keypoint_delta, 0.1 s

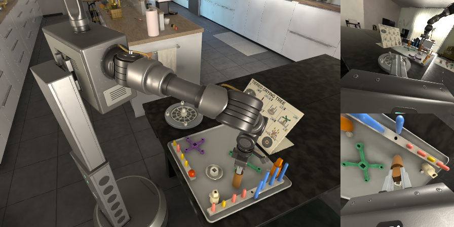R 275 819 575, 0 100 0, -46 0 -89, 18. L -186 766 1267, 88 0 -47, -47 0 -88, 0. Base. Camera 1753, -3 64 77, 100 5 0

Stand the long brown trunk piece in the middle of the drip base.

R496463508492500484508500516 L499500500499500496503500504
